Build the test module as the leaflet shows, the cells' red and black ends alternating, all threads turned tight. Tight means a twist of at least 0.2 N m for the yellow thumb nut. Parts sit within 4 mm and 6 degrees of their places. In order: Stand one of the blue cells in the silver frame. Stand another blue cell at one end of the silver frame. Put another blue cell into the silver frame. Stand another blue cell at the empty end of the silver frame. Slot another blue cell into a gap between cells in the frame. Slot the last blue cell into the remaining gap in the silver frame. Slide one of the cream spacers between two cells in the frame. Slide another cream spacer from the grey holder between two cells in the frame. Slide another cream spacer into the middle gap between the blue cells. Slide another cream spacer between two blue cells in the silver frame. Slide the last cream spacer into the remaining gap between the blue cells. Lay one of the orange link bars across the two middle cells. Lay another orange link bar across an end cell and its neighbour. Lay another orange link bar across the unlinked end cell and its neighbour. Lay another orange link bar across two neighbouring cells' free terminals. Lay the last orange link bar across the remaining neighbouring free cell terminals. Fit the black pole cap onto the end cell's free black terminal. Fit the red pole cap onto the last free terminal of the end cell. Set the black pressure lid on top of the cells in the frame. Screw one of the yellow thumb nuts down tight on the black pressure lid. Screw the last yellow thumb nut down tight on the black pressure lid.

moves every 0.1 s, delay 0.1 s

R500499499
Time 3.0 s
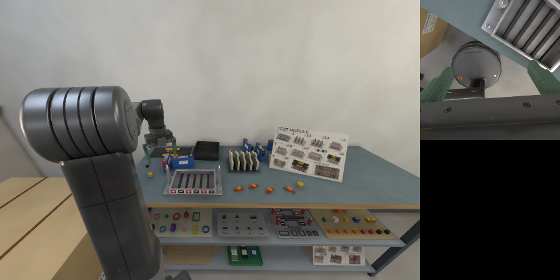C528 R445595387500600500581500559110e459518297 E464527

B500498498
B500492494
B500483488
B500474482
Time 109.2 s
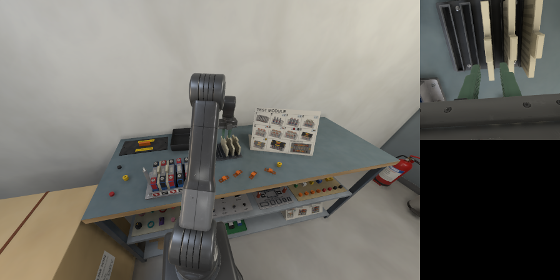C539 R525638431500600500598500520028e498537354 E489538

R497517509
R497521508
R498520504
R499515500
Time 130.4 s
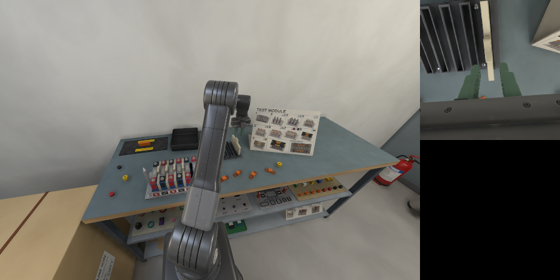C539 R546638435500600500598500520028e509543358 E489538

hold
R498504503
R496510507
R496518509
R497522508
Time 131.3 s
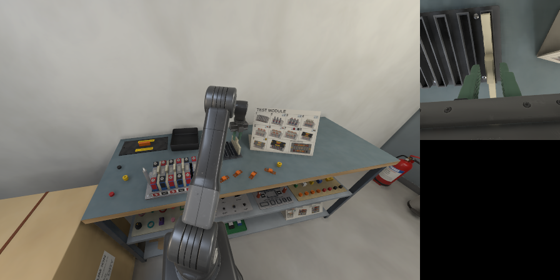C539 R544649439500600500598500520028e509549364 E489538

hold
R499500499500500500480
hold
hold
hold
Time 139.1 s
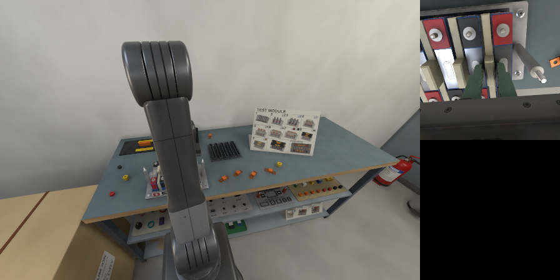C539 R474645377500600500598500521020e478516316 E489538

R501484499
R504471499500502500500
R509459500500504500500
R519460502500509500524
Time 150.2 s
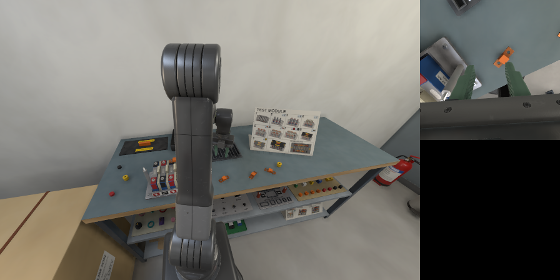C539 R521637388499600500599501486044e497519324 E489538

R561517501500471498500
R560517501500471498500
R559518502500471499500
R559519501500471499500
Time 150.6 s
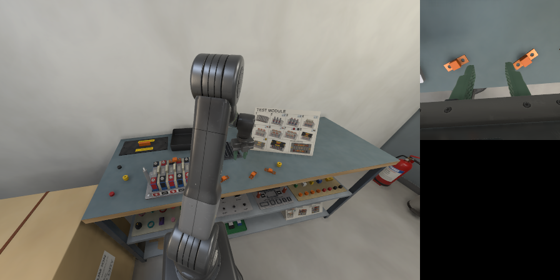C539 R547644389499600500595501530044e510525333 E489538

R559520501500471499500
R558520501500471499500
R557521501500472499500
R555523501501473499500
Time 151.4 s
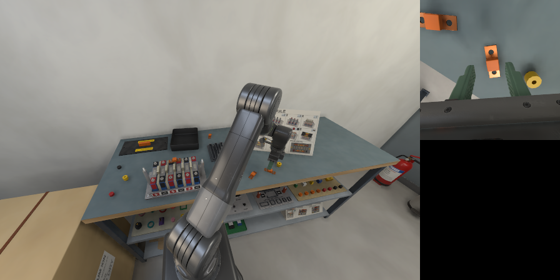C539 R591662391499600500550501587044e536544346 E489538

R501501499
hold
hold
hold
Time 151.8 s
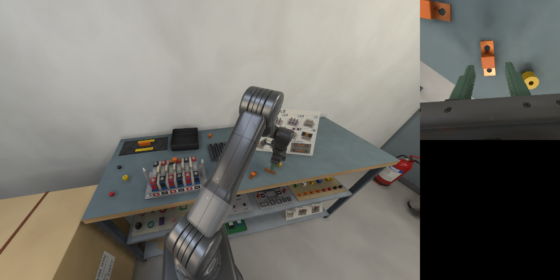C539 R592663391500600500547500588044e537544346 E489538

hold
R498499499
hold
R498498499
hold
R499499499
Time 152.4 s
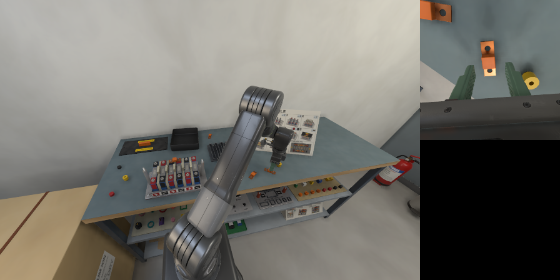C539 R592663391500600500547500588044e536544346 E489538

R499500499
R498506499
R497514498
R498517498
R499516499
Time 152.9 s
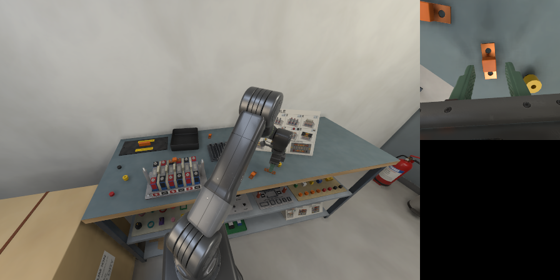C539 R591667390500600500547500588044e538546348 E489538

R499510499
hold
R499499499
R499499499501500500471
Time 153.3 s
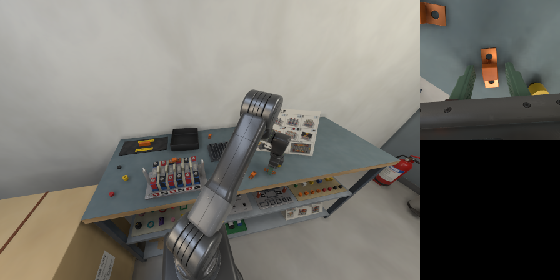C539 R591671390500600500547500588044e538548349 E489538

hold
hold
hold
hold
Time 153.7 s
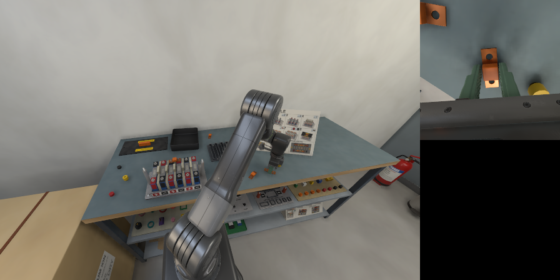C539 R591671390500600500547500588021e538548349 E489538

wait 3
R498487499
R495474499
R480465499500497500500
R464463499500494500500
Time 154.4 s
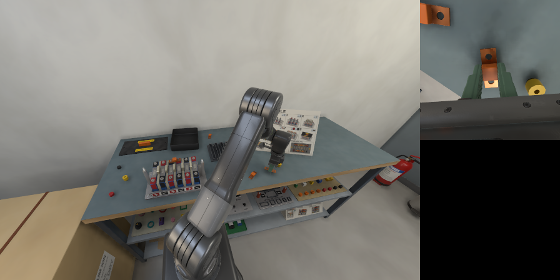C539 R589664390500600501547499588021e534542345 E489538

R451465499500492500500
R445470499500491501500
R442474499499490501500
R440477499499490500500
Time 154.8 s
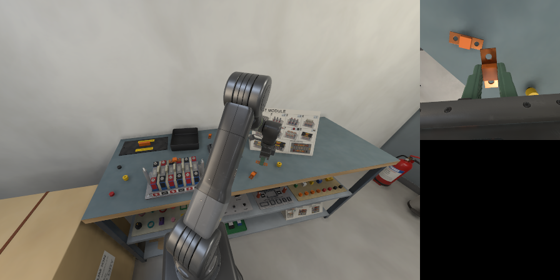C539 R568650390500600501536500593021e518530337 E489538

R439478500500490500500
R439480499500490501500
R439482499500489501500
R438483500500489501500
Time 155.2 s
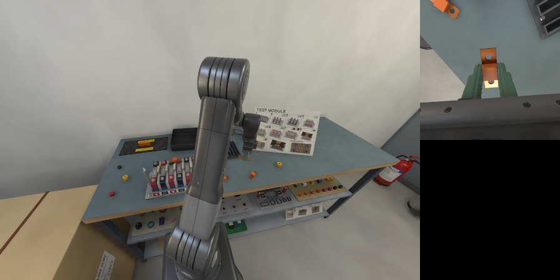C539 R542641390500600500521500598021e503522329 E489538

R437484500500490500500
R438486499500490500500
R438487499500490501500
R437488500500489501500
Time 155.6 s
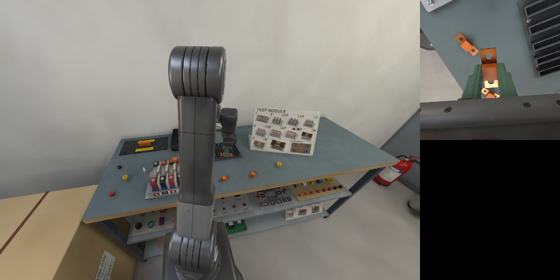C539 R516635390501600500505500600021e491517321 E489538

R436489500500489501500
R437492500500490501500
R438495500500490501500
R442499500500490501500
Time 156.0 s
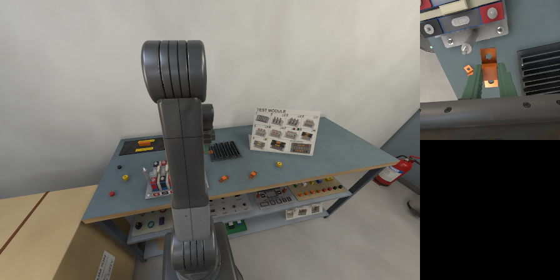C539 R488631390500600500489500599021e483516316 E489538

R456506500500492501500
R472510500500495501500
R487508500
R496502500
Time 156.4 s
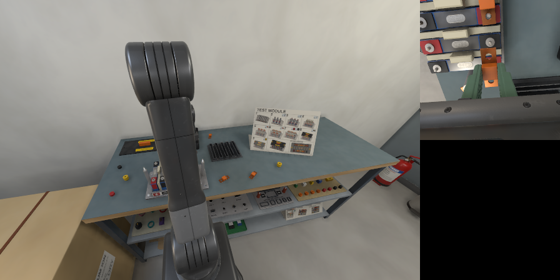C539 R472633390500600500479500598021e479517318 E489538

hold
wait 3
R501500499
R502500500
hold
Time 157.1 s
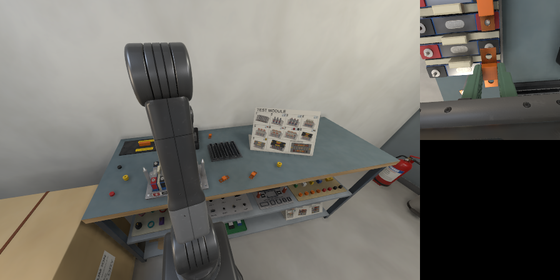C539 R472634390500600500479500598021e478517318 E489538

hold
hold
R499507498
R499514498
R499516499
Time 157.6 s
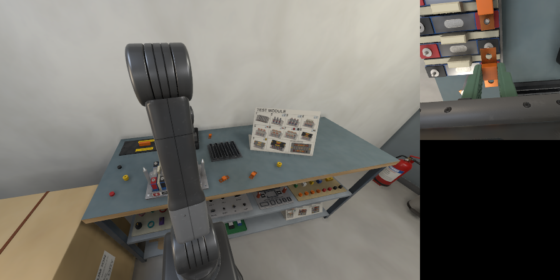C539 R471636390500600500479500598021e478518320 E489538

R500514499
R500511499
R500508499
R500507499
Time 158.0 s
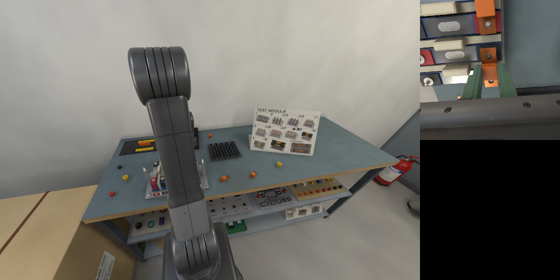C539 R471642390500600500479500598021e477519323 E489538

R500506499
R500503499
hold
hold
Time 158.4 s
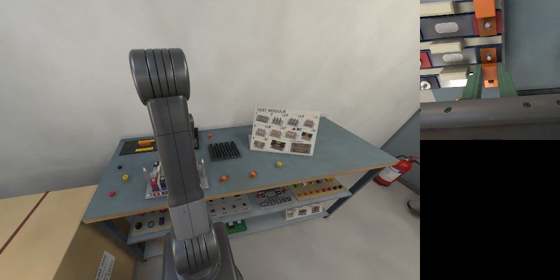C539 R471643390500600500479500598021e476519324 E489538

R500500499
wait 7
R500499499500500500510
R500499499500500500509
hold
hold
hold
hold
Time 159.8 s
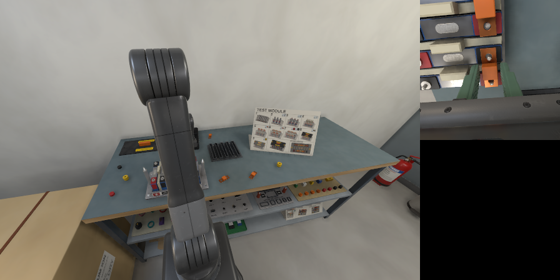C539 R471643390500600500479500598030e476519324 E489538

R501498499
R501490499
R502482503500502500500
R505478513500509501500
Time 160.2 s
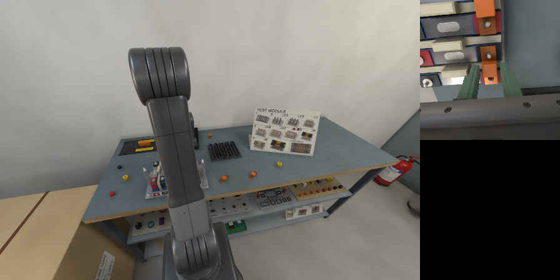C539 R472639390500600500480500598030e477518322 E489538

R508481526500517502514
R512490541500525503500
R515499551500531504500
R517506555501533505500
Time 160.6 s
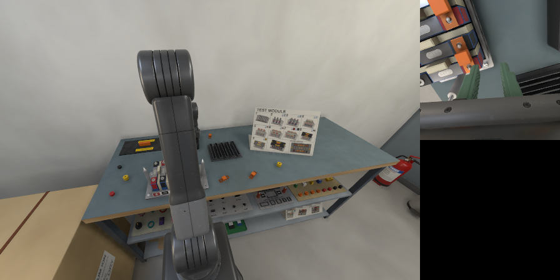C539 R476634407495600501515500599030e479522331 E489538

R517509555502533505500
R516512554503533504500
R516514554503533504500
R517515554503533504500
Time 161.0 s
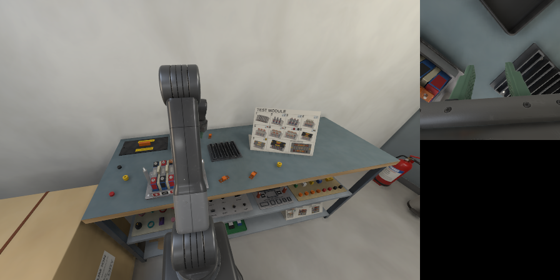C539 R483640431490599507561500579044e482532348 E489538

R517516554504533503500
R517518553505533502500
R517519553505532502500
R517520552505532501500
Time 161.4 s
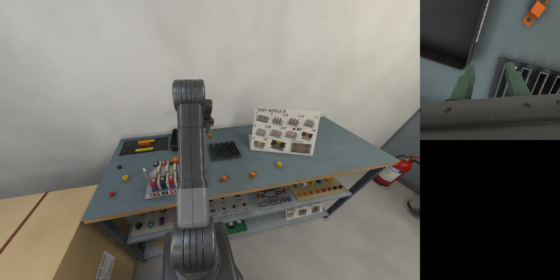C539 R491648455492598516591500540044e484546364 E489538

R516522551505531501500
R515523549505529501500
R515523544505527500500
R511520531504520499500
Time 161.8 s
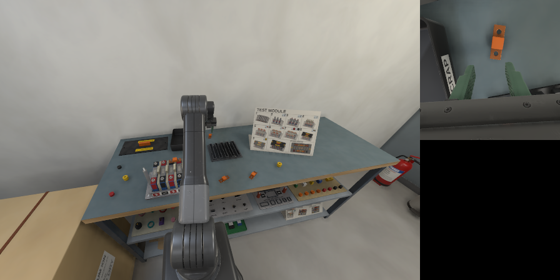C539 R498658476500597524600500497044e485565377 E489538

R506515518502511499500
R502507507501505500500
R500501501501501500500
hold
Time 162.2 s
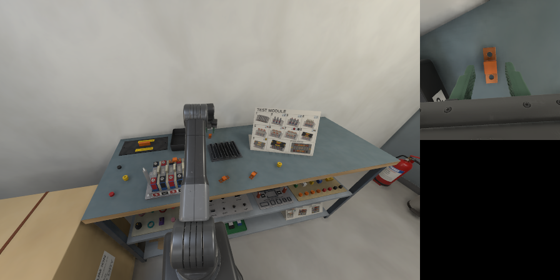C539 R499662481503597525599500486044e485571380 E489538

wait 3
R499499499
hold
hold
R499500498
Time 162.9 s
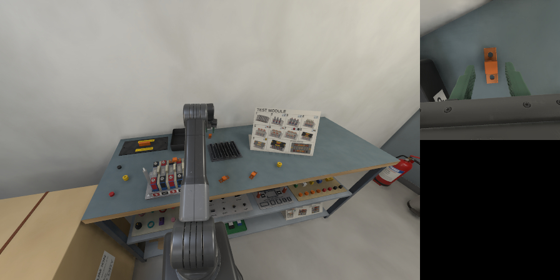C539 R499662481503597526599500487044e485571380 E489538

R500507497
R500514497500501500500
R500518498
R500516499
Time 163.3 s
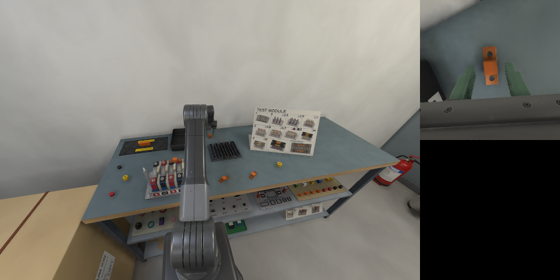C539 R499667481504597525599500486044e485573381 E489538

R500509499
R500502499
hold
R499499499500500500471
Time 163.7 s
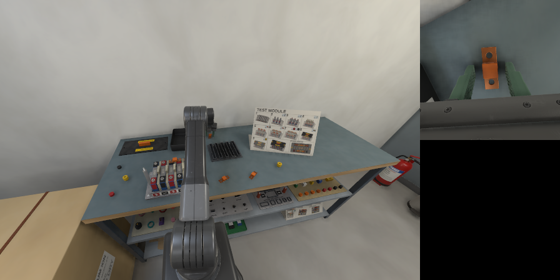C539 R499670481504597526599500486044e485575382 E489538

hold
hold
hold
hold
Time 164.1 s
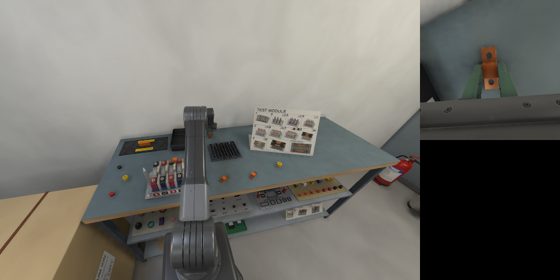C539 R499670481503597525599500486021e485575382 E489538

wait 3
R500486498
R498473496500501500500
R491462486501505500500
R482459474500509500500
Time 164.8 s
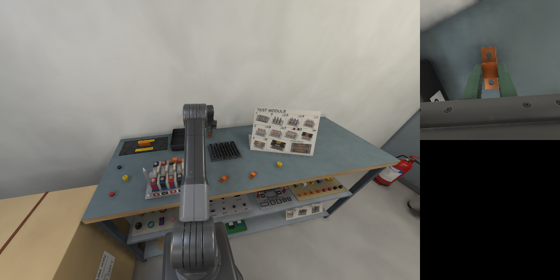C539 R497661478504597526598500482021e484567378 E489538

R474460463500512500500
R469468456499515500500
R467475452499516500500
R466479450500517500500
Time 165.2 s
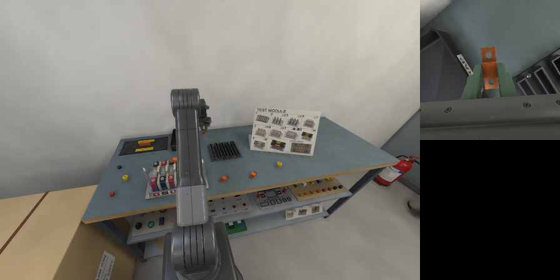C539 R485646461510597524593500462021e477548364 E489538

R465483449500518500500
R465485448499518500500
R465487449499518500500
R465488449499518500500
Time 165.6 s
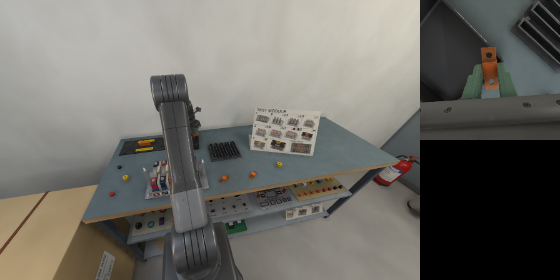C539 R470640439516596521579500439021e469535348 E489538

R464490448499518500500
R464491447500518501500
R464492448500518501500
R465492448499518500500
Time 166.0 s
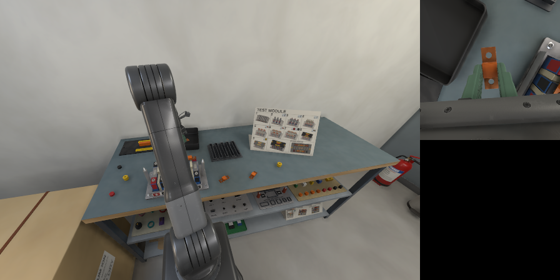C539 R455636416521596516560501420021e463527334 E489538

R464494448499518500500
R464495447499518501500
R464495448500518501500
R467495451500517501500
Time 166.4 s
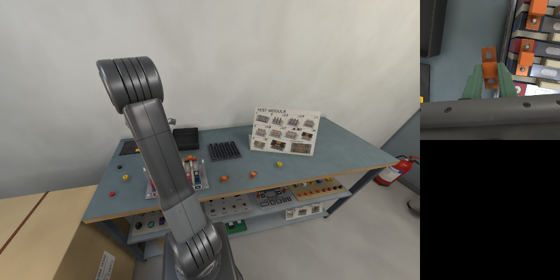C539 R439633394524596510536501407021e459522321 E489538

R474497461499513501500
R482498474499509500500
R490499487499505500500
hold
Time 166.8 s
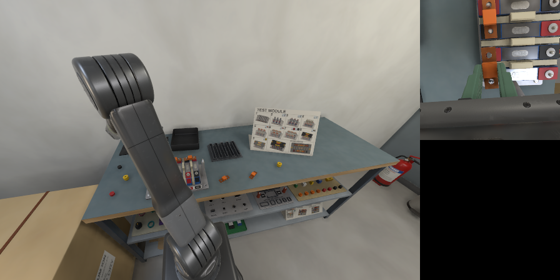C539 R431632382525597506522500403021e457521316 E489538

hold
hold
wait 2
R502500500
hold
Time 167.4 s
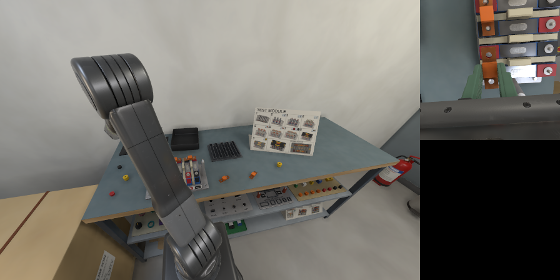C539 R431633382525597506522500403021e457521316 E489538

hold
hold
R502506499
R502513499500501500500
R502516500
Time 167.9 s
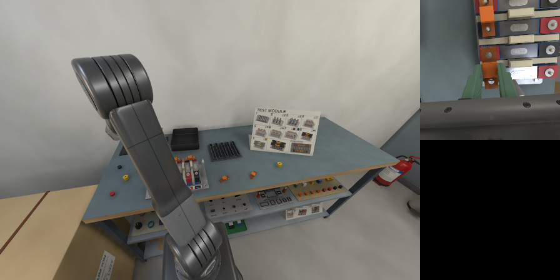C539 R431636382525597505522500402021e456522318 E489538

R501514500
R501511499
R501508499
R501506499
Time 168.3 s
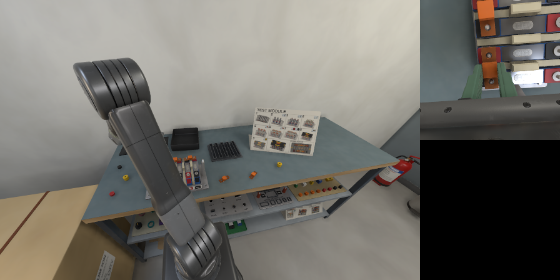C539 R431641382525597505522500402021e454524320 E489538

R501506499
hold
hold
R502502499
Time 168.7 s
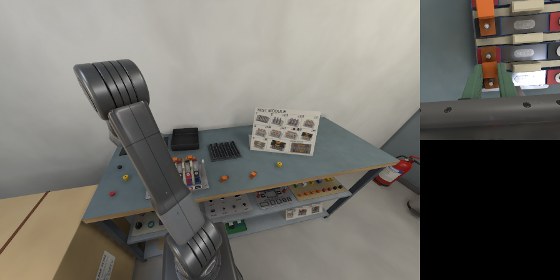C539 R431642382526597506522500402021e453524321 E489538

hold
R501499500500500500500
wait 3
R501500499500500500510
R501500499500500500509
hold
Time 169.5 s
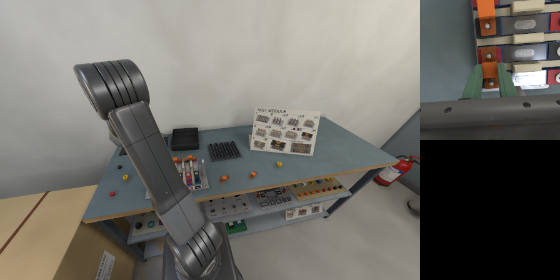C539 R431642382526596506522500402021e453524320 E489538

hold
R501499499
R502491499500500501500
R503481499
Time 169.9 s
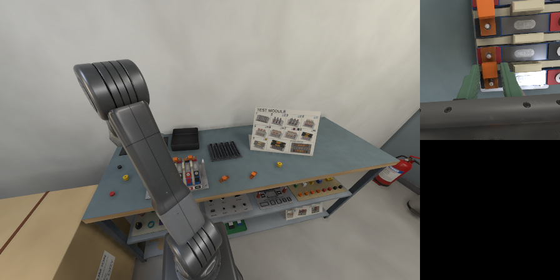C539 R432641382525597505522500402030e454524320 E489538

R514474498500499501500
R527470497500497502514
R542473496499496503500
R552479496499494504500
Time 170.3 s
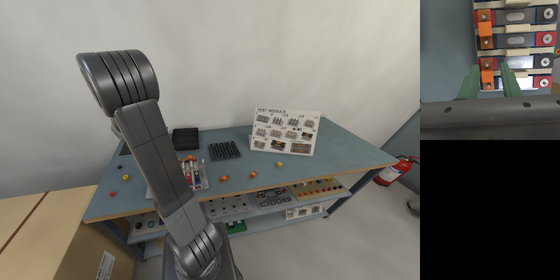C539 R442630381522597506525500403030e465518313 E489538

R557487496499493505500
R558492495499494504500
R558496495498494504500
R558500495498493504500
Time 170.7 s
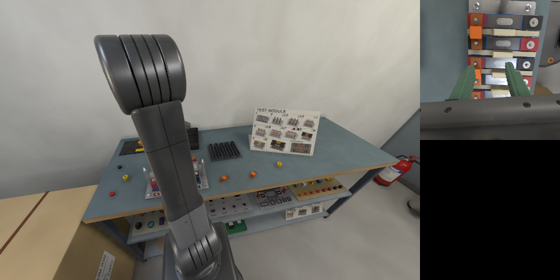C539 R467626380514599505535500406044e479513305 E489538

R559503495498493504500
R558506495499493504500
R557510496498494503500
R556513496498494503500
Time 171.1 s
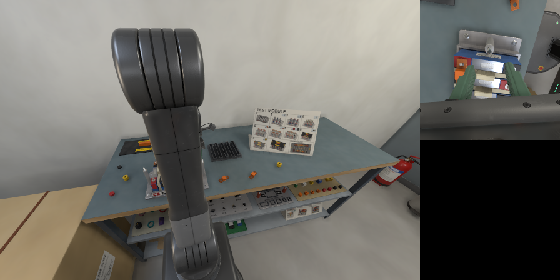C539 R492628378507600504544500410044e486513303 E489538

R555519496498494503500
R553524496498494503500
R547532496498494502500
R538540497498495502500
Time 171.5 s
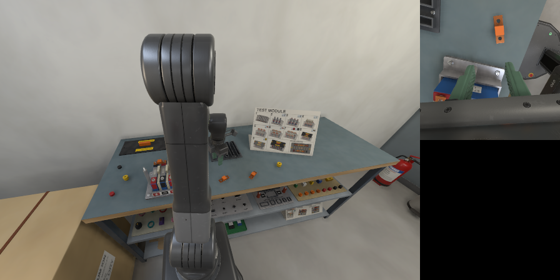C539 R514639376501600501552501415044e492515313 E489538

R524546498
R511549500
R502542500
R499531499
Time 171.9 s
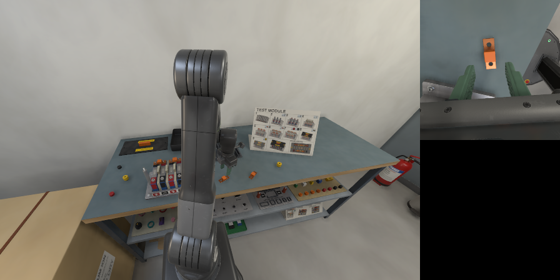C539 R521658376500600500554500416044e497522331 E489538

R499517499
hold
hold
hold
